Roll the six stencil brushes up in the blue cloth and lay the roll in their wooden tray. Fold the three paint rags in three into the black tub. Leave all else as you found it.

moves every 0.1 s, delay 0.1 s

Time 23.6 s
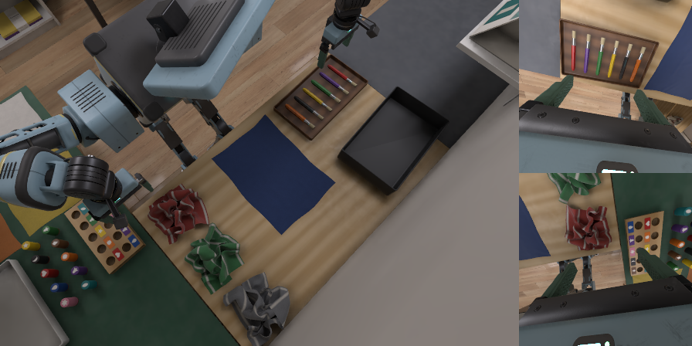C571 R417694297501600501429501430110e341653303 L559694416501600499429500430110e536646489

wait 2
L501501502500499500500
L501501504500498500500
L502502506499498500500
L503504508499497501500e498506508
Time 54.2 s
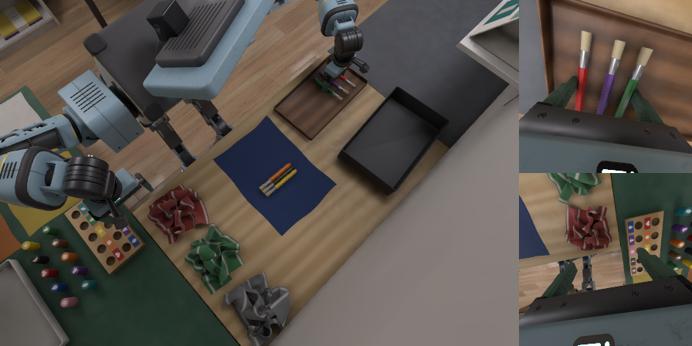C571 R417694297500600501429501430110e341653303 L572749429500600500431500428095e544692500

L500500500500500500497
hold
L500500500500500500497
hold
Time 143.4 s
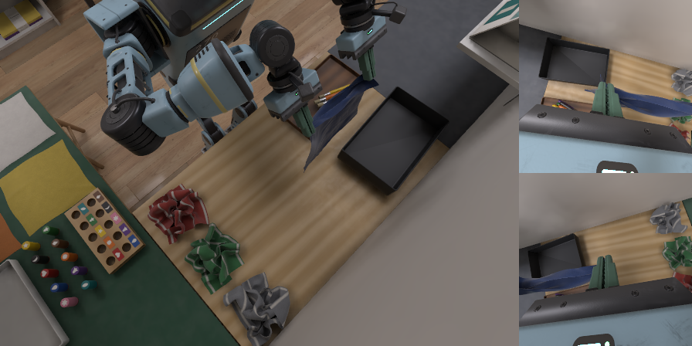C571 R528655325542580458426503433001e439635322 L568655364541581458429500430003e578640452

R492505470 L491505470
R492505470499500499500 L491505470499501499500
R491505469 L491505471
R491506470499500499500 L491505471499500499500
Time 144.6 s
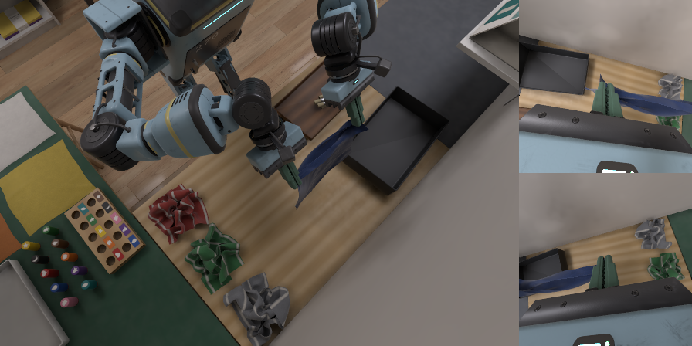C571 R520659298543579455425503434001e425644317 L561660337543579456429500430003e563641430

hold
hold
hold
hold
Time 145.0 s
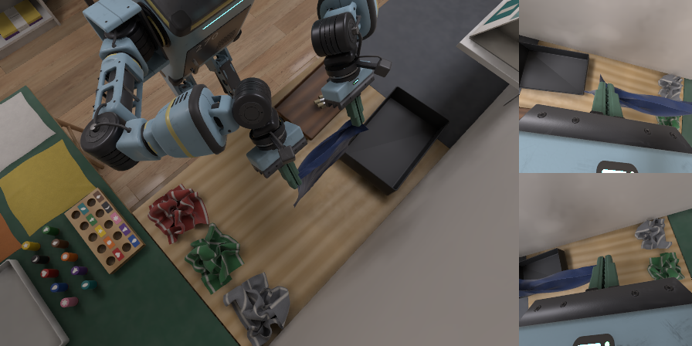C571 R520659298543579455425503433001e425644317 L561660337543579456429500430003e563641430

hold
hold
hold
hold
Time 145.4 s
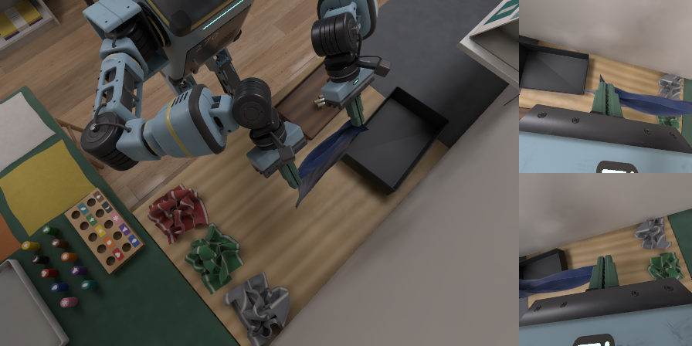C571 R520659298543579455425503433001e425644317 L561660337543579456429500430003e563641430

hold
hold
hold
hold
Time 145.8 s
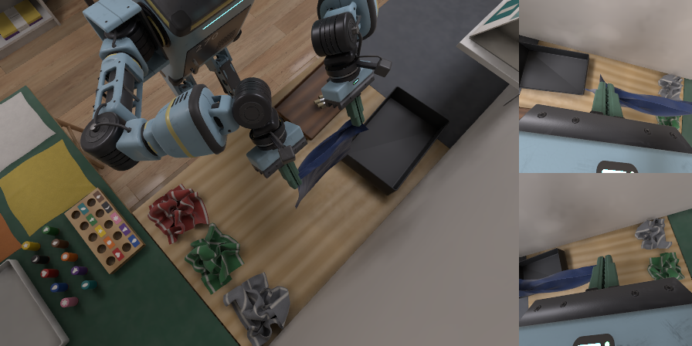C571 R520659298543579455425503433001e425644317 L561660337543579456429500430003e563641430

hold
hold
hold
hold
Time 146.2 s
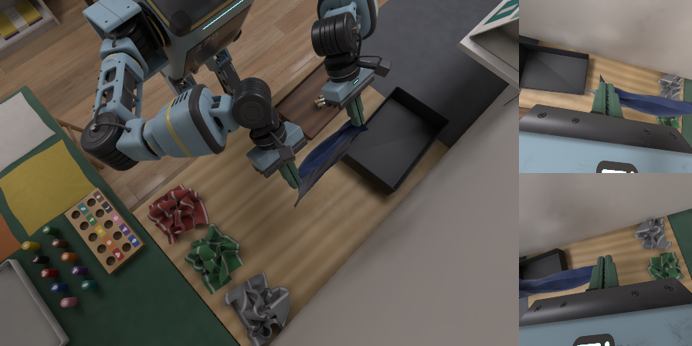C571 R520659298543579455425503433001e425644317 L561660337543579456429500430003e563641430

hold
hold
hold
R506501494 L505500494499500499500
R512502488500499499500 L512502488
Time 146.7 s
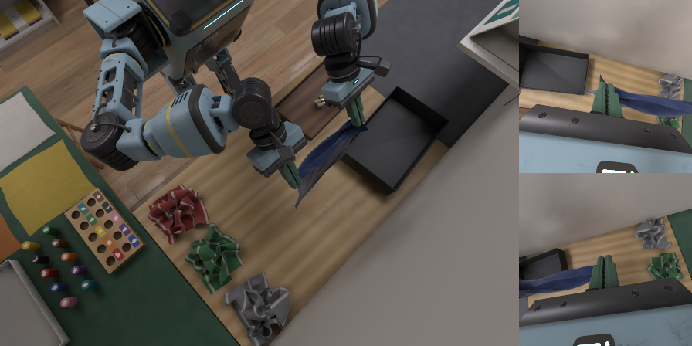C571 R520659298543579455425503433001e425644317 L561660337543579456429500430003e563641430

R517506482499499499500 L518506482499500499500
R519509480499500499500 L519509480
R512517489 L511516488e497506495
R501524499500500501500 L501524499501500500500e504508502
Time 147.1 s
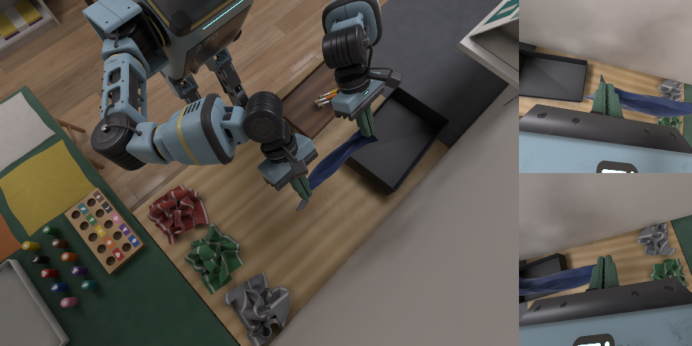C571 R527661291544578455426503433001e431645317 L567662330544578455429500430003e560643427

R492527508501500502500 L492527508501500502500
R487527513503500502500 L487528513502500503500
R485526514503500502500 L486526515503500503500
R485527515504500503500 L485527516504500503500
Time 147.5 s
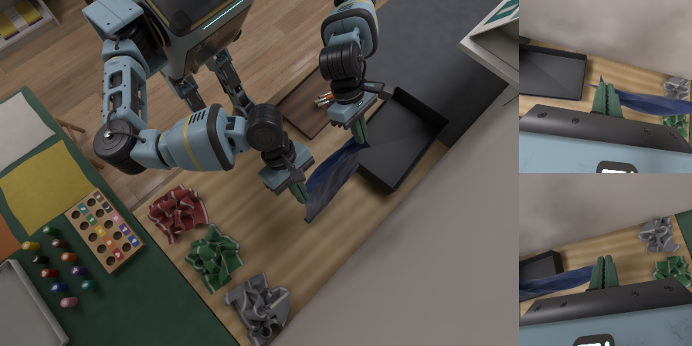C571 R525673294542580457426503433001e428650316 L565673332542580457429499430003e563647428

R484527516504500504500 L484526516504500504500
R484526516504500505500 L483525517504500504500
R483526517505500505500 L483525517505500504500
R483525518505500504500 L483525518505500505500e505509504
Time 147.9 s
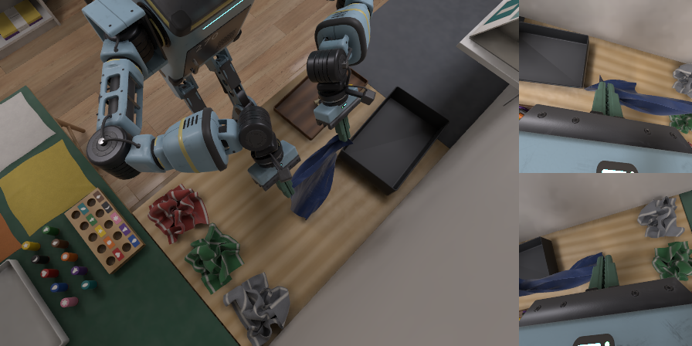C571 R518685300538584461426502433001e423655315 L558685339538584461429500430003e567654431

R483524518504500504500 L482524518505500505500
R483523517504500505500 L482523518505500504500
R482523517505500505500 L482524518505500504500
R482524518505500504500 L483524518504500505500
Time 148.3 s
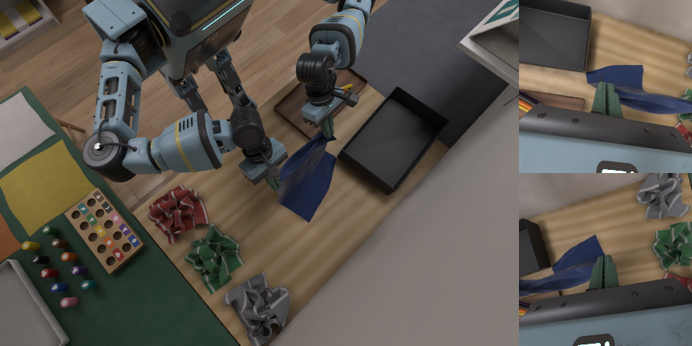C571 R510695308532589467425502433001e418659314 L550696347532589468429500430003e569658432

R483524518505500504500 L483524518504500505500
R483525518505500505500e492505500 L482523518505500505500
R483524517504500505500 L482524518505500505500
R483524518504500505500 L483524518505500504500
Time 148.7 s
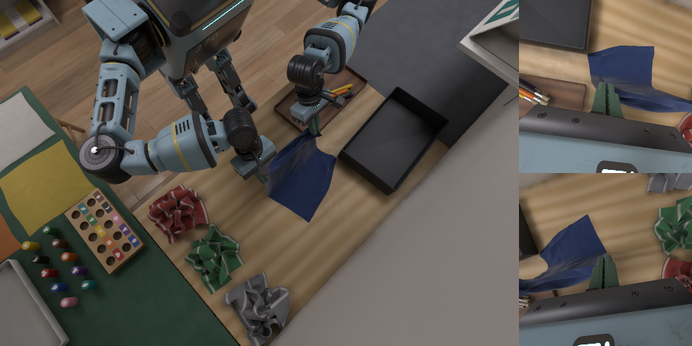C571 R503705315527593473425502434001e414662314 L544705354526592473429500430003e570665434

R482525518505500505500 L483524518505500504500e501512503
R483524517505500504500 L482524517505500505500e500511502
R483524517505500504500 L482524517505500505500
R482524518505500505500 L482524518505500505500
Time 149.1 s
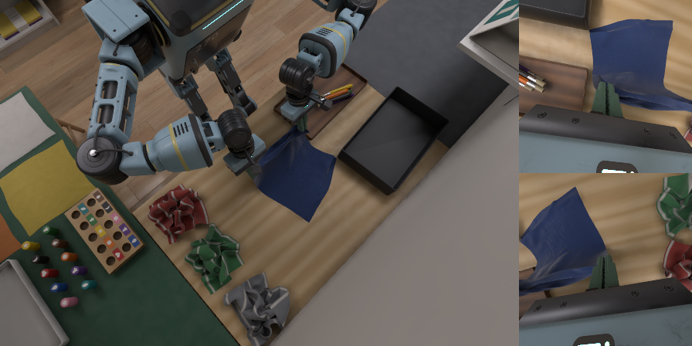C571 R496716323520596479425501434001e410665314 L536716362520596479429500430003e570670435

R482523518505500505500 L482523518505500505500
R482523518505500505500 L482523519505500505500
R482523519505500505500 L482522519505500505500
R482523519505500505500 L482522519505500505500
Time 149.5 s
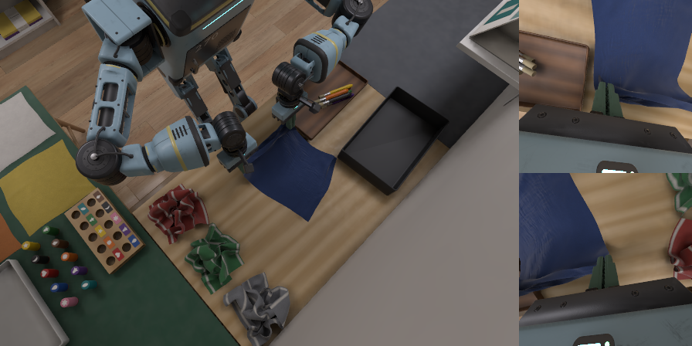C571 R488726331513598486425501434001e408670315 L528727370513598487429500430003e570678437

R481522519505500505500 L481522519505500505500
R481521519505500505500 L481521520505500505500
R480520520505500505500 L480519520505500505500e498512503
R480519521505500505500 L479518520505500505500
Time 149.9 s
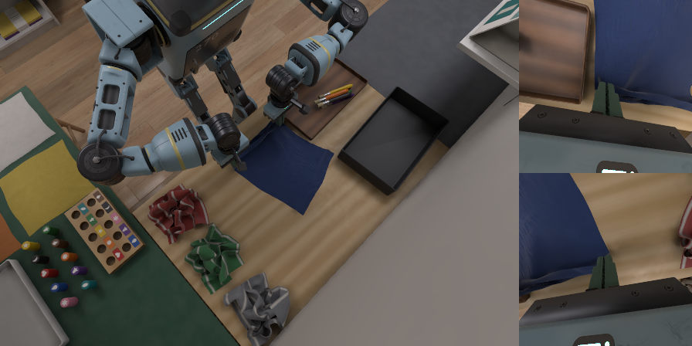C571 R480736339505600494425500434001e405674316 L520737378505600494429500430003e569685438

R479518522506500505500e495505502 L478517521505500505500
R479515521506500505500 L479515522506500505500
R483510517504500504500 L483510518505500505500
R488507512503500503500 L488506512503500503500
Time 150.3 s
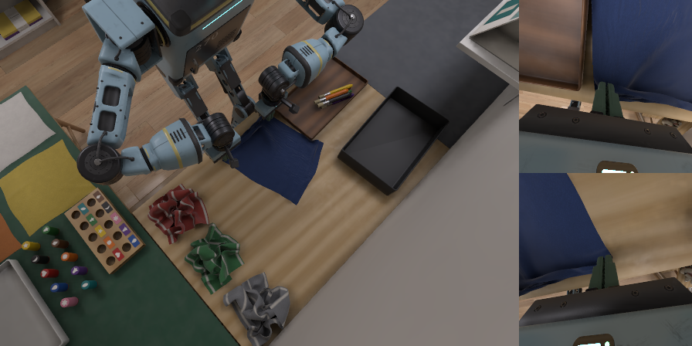C571 R469745350497600503425500434001e403677317 L510745389497600503429500430003e567691440

R494503506 L494503506
R498501502 L498501502501500501500
hold
L501500500500500500500
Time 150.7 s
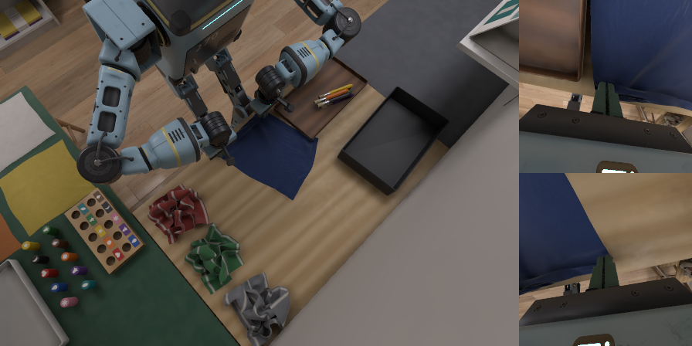C571 R466747353494600506425500434001e402678317 L506747392494600506429500430003e567693440

R500500500500500500520 L500500500500500500519
L500500500
hold
hold
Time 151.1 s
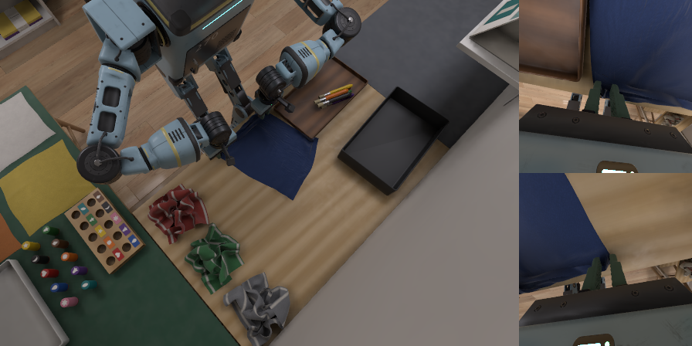C571 R466747353494600506425500434021e402678317 L506747392493600506429500430021e567693440

hold
hold
R501491499499500500510 L501491499499500499510
R502482498499500499500 L502482498499501499500
R505477495498502498500 L504477496498502498500
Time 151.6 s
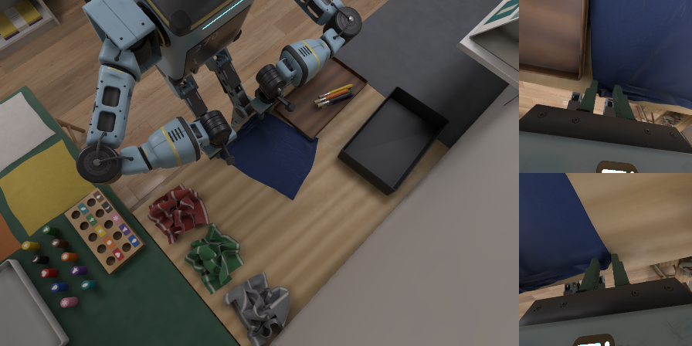C571 R466744353494600505425499434029e402678317 L507744392494600505429500430031e567693440

R507477493498505498500 L507477493498504498500
R511483491498510499500 L510483491498508499500
R516491490499513499500 L512491490498511499500
R520495489499515499500 L514496489499512499500
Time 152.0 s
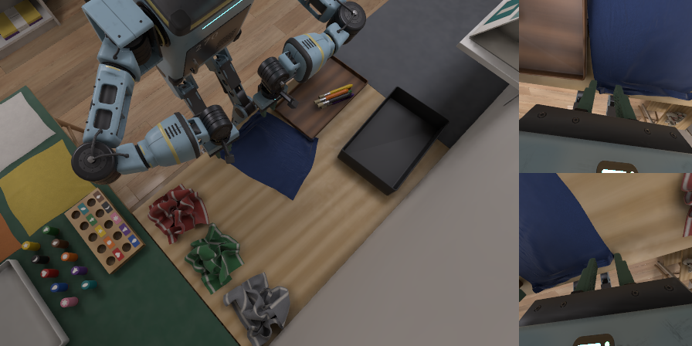C571 R470736350497600503418499443031e402674316 L510736389497600503423499437032e568687439

R523496487499515500500 L516496488499512499500
R526497486499515500500e522498498 L518497487499512499500
R528497485499515499500e521497498 L520498486499512500500
R529498485499515499500e522499499 L520498486498512500500e504490501
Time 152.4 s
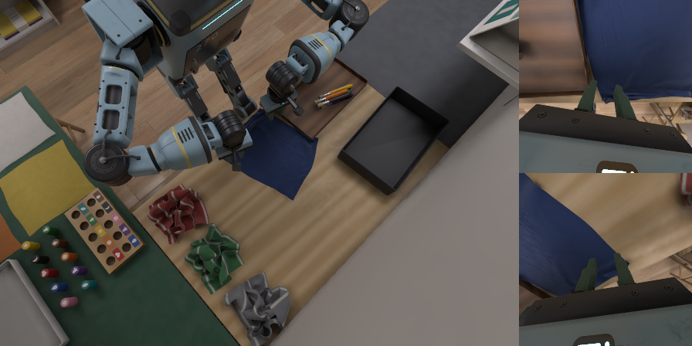C571 R481734344498600502407499463031e410674315 L517734383499600502412500452032e570684439

R530499485499515499500 L519498486498512499500
R529499485499515499500 L519499486499512499500
R528499486499515499500 L518500486499512499500
R526500487499515499500 L517501486499512499500
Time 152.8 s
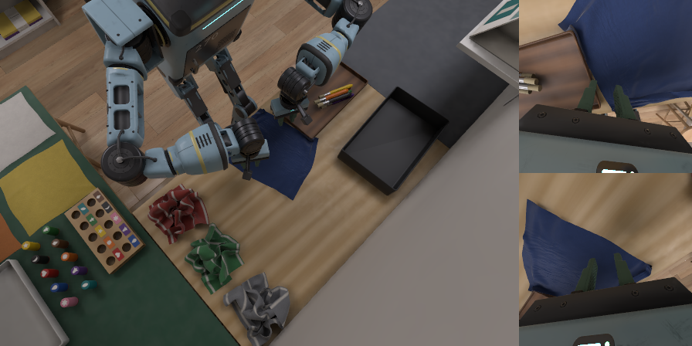C571 R494734337499600501401500485031e420674315 L526734377499600501405500469032e571680439

R525501487499515499500 L516502487499512500500
R524503487500515500500 L515503488499512500500
R524505488500515500500 L515504488499512500500
R525506489500515500500 L515505488500512500500
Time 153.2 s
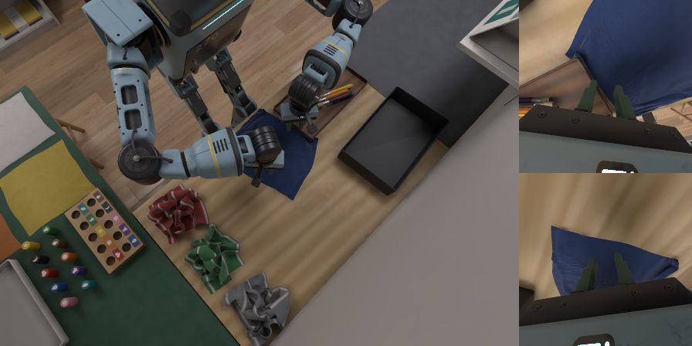C571 R505734331500600500400500509031e429675317 L533734371500600500401500487032e571679439

R525507489500515500500 L515507488500512500500
R524509488499515500500 L515509488499512500500
R524510488499515499500 L515510488499512500500
R525511489500515499500 L514510488500512499500
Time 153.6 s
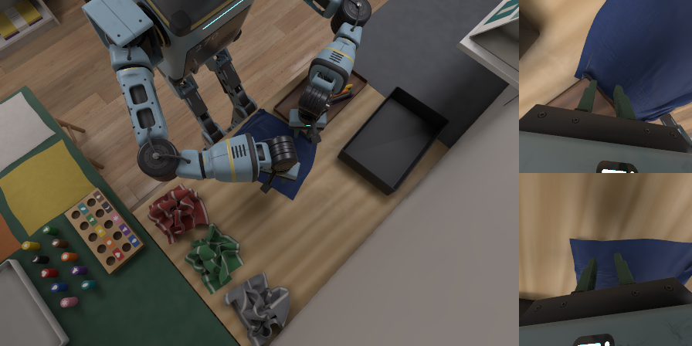C571 R516738326500600500405500532031e439677319 L540738366499600500400499506032e570680437

R524511490500514500500 L513511488500512499500
R518509492500511500500 L511510491500509500500
R512507494500508500500 L508507494500506500500
R506504497 L503503497499503500500
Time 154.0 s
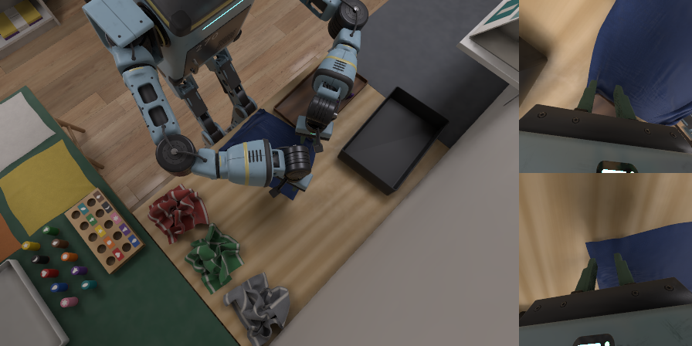C571 R525741322500600500412500548031e449679324 L545742362500600500402500520032e568681435

hold
hold
hold
R500503499 L501503500
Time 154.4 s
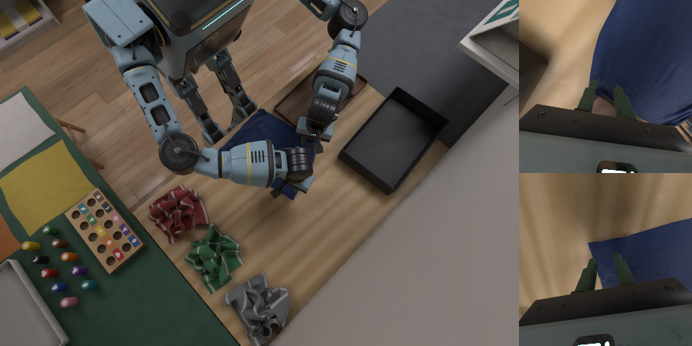C571 R526742321500600500414500551031e450680324 L546742361500600500403500523032e568681435

R501506498 L502506499
R501509498 L502510499e499501498
R500511497 L502511499
R500513498 L502512500
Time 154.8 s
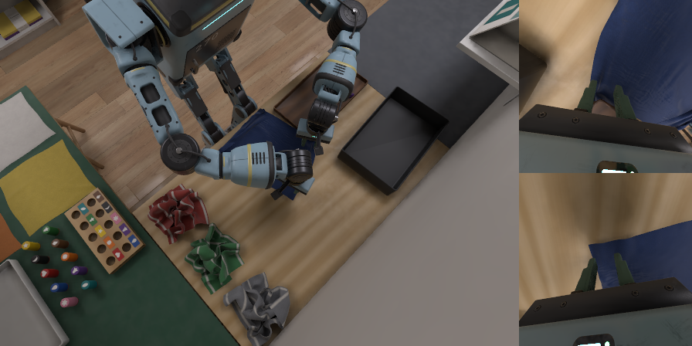C571 R527745320500600500414500551031e451681325 L546746361500600500403500523032e567682435

R500512499 L501512500
R500510500 L500510500
R500507500 L499506500
L500503500
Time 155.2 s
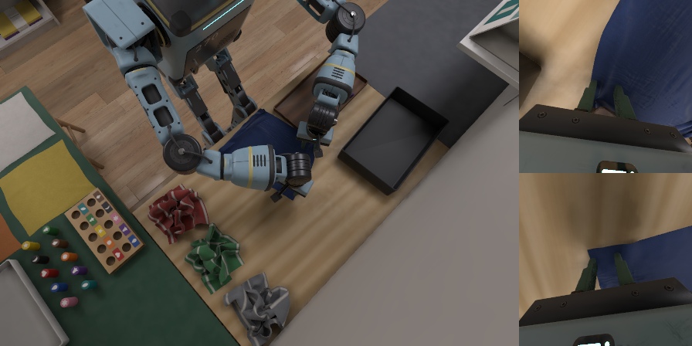C571 R527750320500600500414500551031e451683326 L547750361500600500403500523032e567684435

L500503500
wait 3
R500502500 L500502500
hold
hold
R500502500500500500497 L500502500501500501497
hold
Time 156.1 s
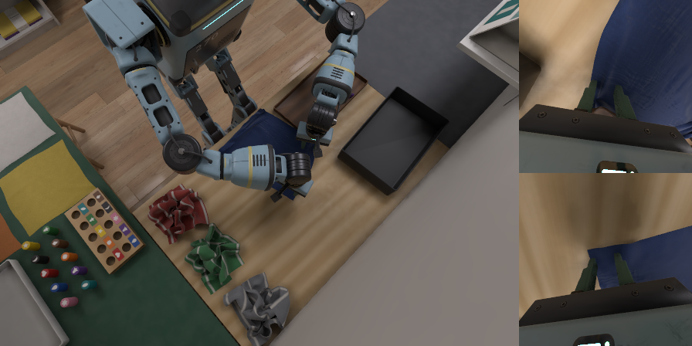C571 R527750320500600500414500551031e451683326 L547750361500600500403500523030e567684434

R499502500500500500497 L500502500500500500497
hold
R499502500500500501497 L500502500500500501497
hold
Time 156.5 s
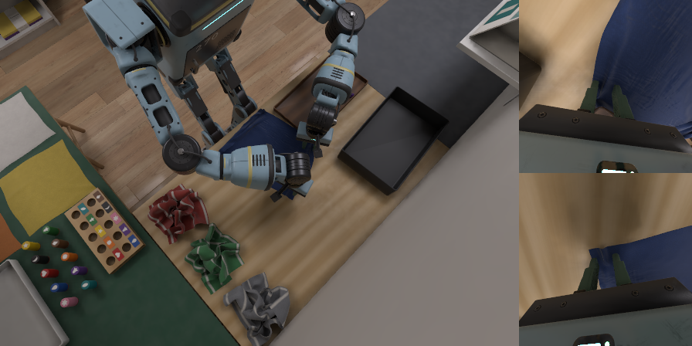C571 R527750320501600499414501551023e451683326 L547750361500600500403500523023e566684434

R500502500501500500497 L500502500500500500497
hold
R500502500500500500497 L499502500500500500497
hold
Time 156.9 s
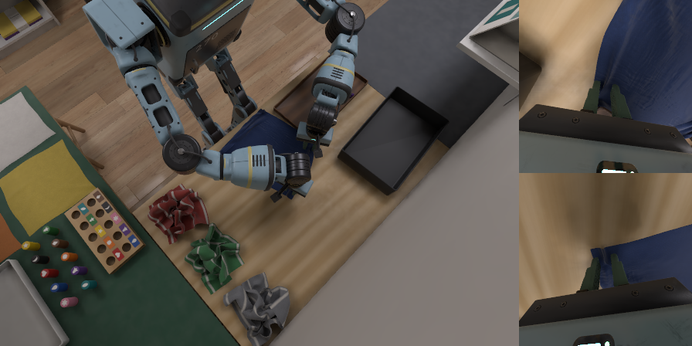C571 R527750320501600500414501551018e451683326 L547750361501600499403501523018e566684434

R499502500500500501497 L500502501501500501497
hold
R500502500500500500497 L500502500500500500497
hold
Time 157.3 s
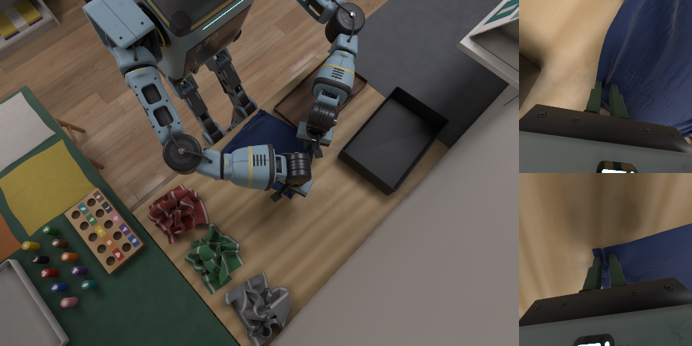C571 R527750320500600500414500551015e451683326 L547750361500600500403500523015e566684434

R499502500500500500497 L500502501500500501497
hold
R500502500500500501497 L500502500500500500497
hold
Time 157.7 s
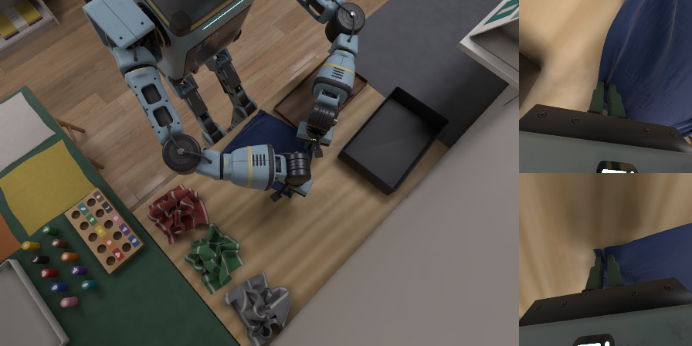C571 R527750320500600499414501551004e451683326 L547750361500600499403500523003e567684435

R500502500501500500497 L500502500501500500497
hold
hold
L500502501500500500506
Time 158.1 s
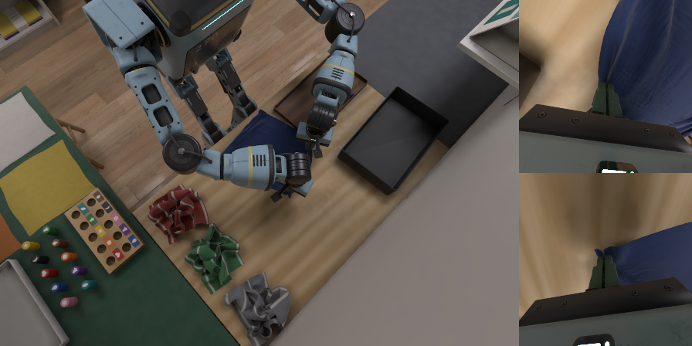C571 R527750320500600500414500551002e451683326 L547750361500600500403500523002e566684434

hold
R499502500500500500506
L501502500
hold
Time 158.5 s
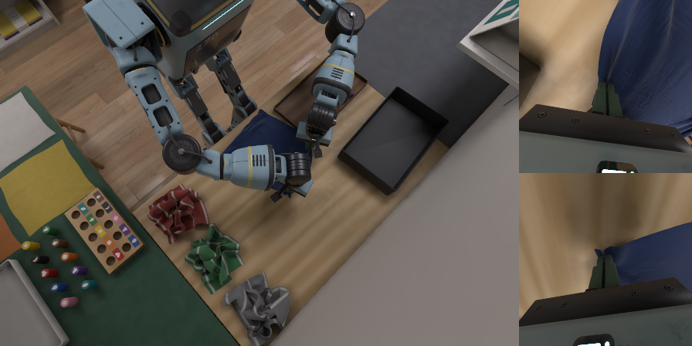C571 R527750320501600500414501551002e451683326 L547750361500600500403500523002e566684434

hold
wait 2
R495496498500502501490 L499496496500503500490
R490490496500504501500 L497490492500506500500
R486481494500505500500 L496481487500509500500
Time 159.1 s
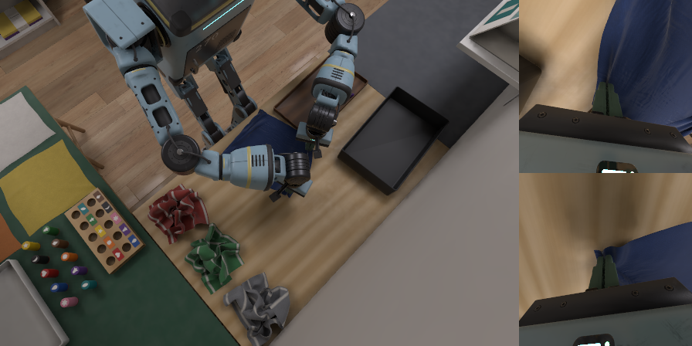C571 R525748319500600500415500552001e450683325 L546749360500600500403500526002e566684434

R484476494500506500500e482486490 L495476485500512500500
R485473493500506500500e483484490 L495473485500513500500
R488473493499506499500e485485491 L497473485499513500500
R491473492498505498500 L499473486498511498500
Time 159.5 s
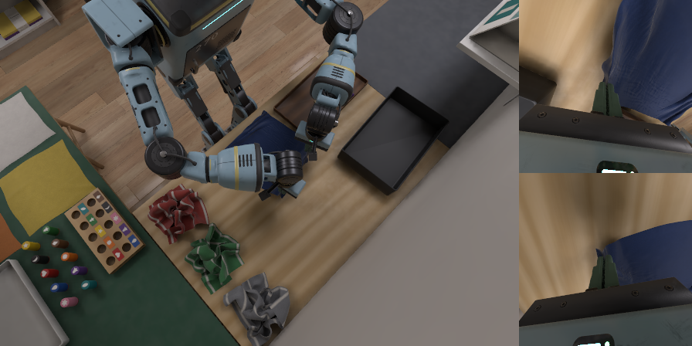C571 R519738317500600500420501560001e443678321 L544738353500600500410500543002e563679428

R493470491497504496500 L500471486496508495500
R494471491496504495500 L500471487496507494500
R495471490496503495500 L500470487496508495500e496480493
R496470490496503496500 L501471487496508495500e496479494
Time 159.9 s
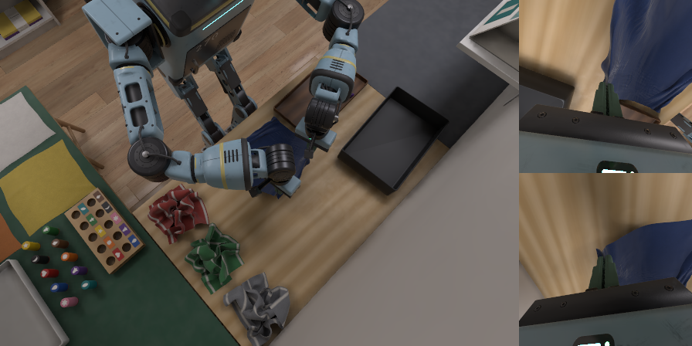C571 R515725313507600494424509564001e436672318 L544725347506600495416508554002e561672425

R497470491496504496500 L502471487496507495500
R498470492496504495500 L502471488496507495500
R499470492495503495500 L503470488496508495500
R500470493495503496500 L505470489496508495500
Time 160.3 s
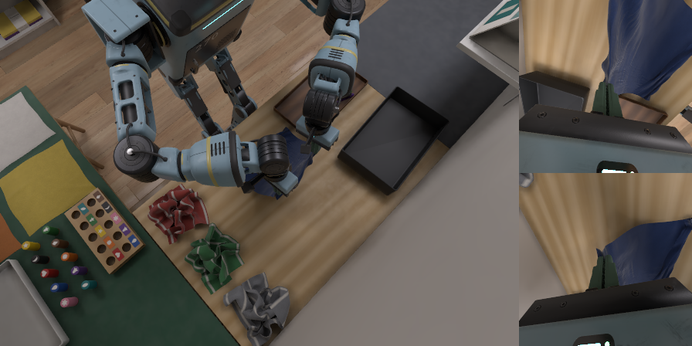C571 R514712309513598487428518567001e431666316 L545712342513598488424518563002e559663423

R501470493496503495500 L506471490496507495500
R503470494495503495500 L508470490495505494500
R505470495494502494500 L509470490495503494500
R507470494494500494500 L509470491494501494500
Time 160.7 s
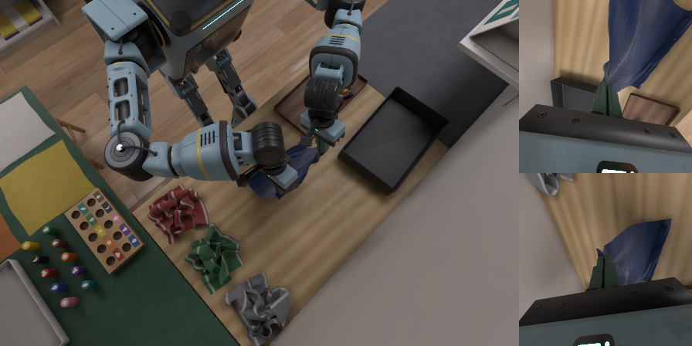C571 R515698307520596479433528568001e429661315 L548698337520596480432528568002e558656422

R507470492494500494500 L510471491494500494500e498481501
R508470491494500494500 L510471490494500494500
R510470491494500494500 L510470489494500494500
R511471490494500494500 L510471489494500494500
